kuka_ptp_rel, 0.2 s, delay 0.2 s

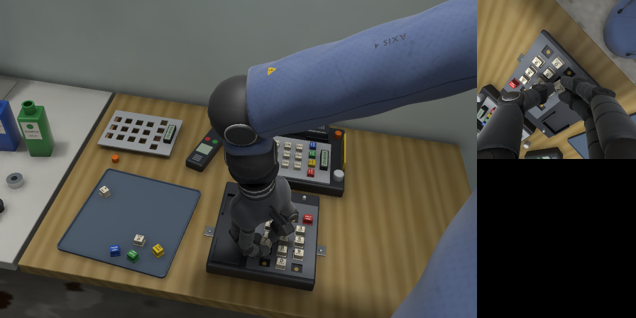R joints 125 25 -127 134 -66 2 56, 586 -150 76, 17 -16 -97, -68 69 -23, 7, tips 0 -15 176, 15 16 178, -15 14 178. Torso joints 577. Base. Camera 63 -184 806, 69 13 -71, 25 -97 6

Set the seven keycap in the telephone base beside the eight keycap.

PTP_REL {A1 -0.10, A2 0.06, A3 -0.07, A4 -0.04, A5 0.01, A6 -0.14, A7 -0.09}
GRIP(0.0)
SET_index({index_x 0.0, index_y -1.3, index_z -1.1})
